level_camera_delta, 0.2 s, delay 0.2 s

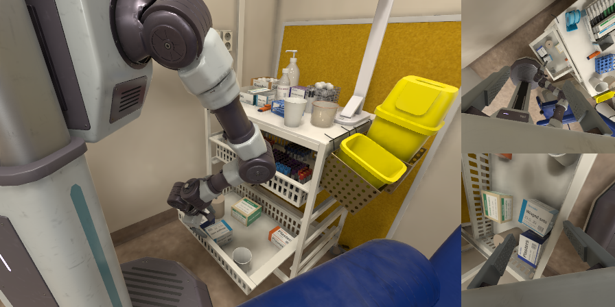R -78 670 673, 35 87 34, -26 44 -86, 93. L -177 -81 878, 0 100 0, 99 0 -15, 104. Camera 1064, 1 46 89, 100 -2 0

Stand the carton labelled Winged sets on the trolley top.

R512506514484470494500 L500500500500500500500
